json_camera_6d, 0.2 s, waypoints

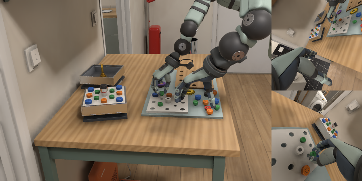R 109 4 1243, 6 91 41, -97 15 -20, 14, tips 13 27 104, 20 54 105, 5 53 105, -9 35 49. L 174 30 853, 5 91 41, 81 20 -55, 81, tips 13 10 103, 18 -89 104, 3 -89 105, -11 -90 102. Base. Camera 563, -5 -91 -40
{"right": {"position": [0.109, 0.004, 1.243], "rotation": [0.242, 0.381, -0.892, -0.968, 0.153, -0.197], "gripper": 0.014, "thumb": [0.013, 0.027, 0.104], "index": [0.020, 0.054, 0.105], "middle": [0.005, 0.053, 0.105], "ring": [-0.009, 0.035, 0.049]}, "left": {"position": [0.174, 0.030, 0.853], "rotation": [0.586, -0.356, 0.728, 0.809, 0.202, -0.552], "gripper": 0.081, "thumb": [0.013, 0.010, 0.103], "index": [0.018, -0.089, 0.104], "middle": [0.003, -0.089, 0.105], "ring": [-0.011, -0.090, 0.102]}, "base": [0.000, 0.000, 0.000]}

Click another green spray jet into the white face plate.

{"right": {"position": [0.107, 0.010, 1.243], "rotation": [0.242, 0.381, -0.892, -0.968, 0.150, -0.199], "gripper": 0.000, "thumb": [0.013, 0.037, 0.101], "index": [0.019, 0.048, 0.103], "middle": [0.005, 0.047, 0.102], "ring": [-0.009, 0.035, 0.049]}, "left": {"position": [0.174, 0.030, 0.853], "rotation": [0.586, -0.356, 0.728, 0.809, 0.202, -0.552], "gripper": 0.081, "thumb": [0.013, 0.010, 0.103], "index": [0.018, -0.089, 0.104], "middle": [0.003, -0.089, 0.105], "ring": [-0.011, -0.090, 0.102]}, "base": [0.000, 0.000, 0.000]}
